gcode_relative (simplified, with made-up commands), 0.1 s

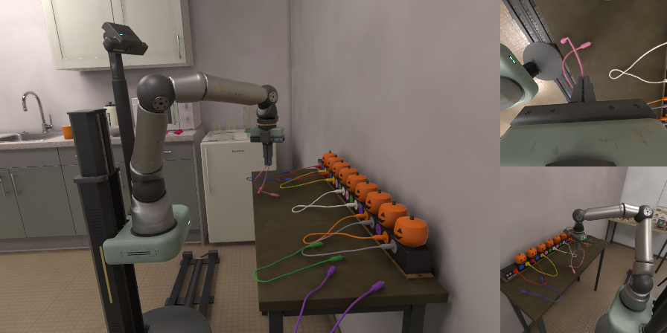R 465 11 154, 0 0 -100, 96 -29 0, 1. Base. Camera 402 -1018 418, 0 97 -26, 100 -1 -5

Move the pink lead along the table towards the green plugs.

G91 G1 X-8.2 Y-13.2 Z-20.5 A0.0 B0.0 C0.0 S0.3
